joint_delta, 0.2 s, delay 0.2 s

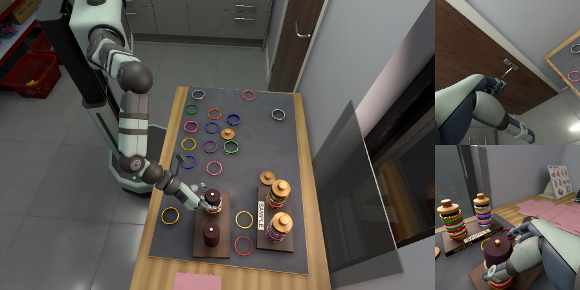R joints 131 54 -69 83 -60 27 38, 350 -709 128, 74 16 -65, 23 -97 2, 49, tips 14 -3 105, 13 80 105, 5 37 56, -8 35 49. L joints 154 3 64 78 72 -31 -16, 499 8 432, 0 0 -100, -100 0 0, 81, tips 13 10 103, 18 -89 104, 3 -89 105, -11 -90 102. Torso joints 761. Base. Camera 312 -1023 893, 11 55 -83, 98 -18 1

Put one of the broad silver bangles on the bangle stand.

R526315485653539523562510t498495499i500507499m500500506r500499507 L499500500501499501501500 T501 B500500500
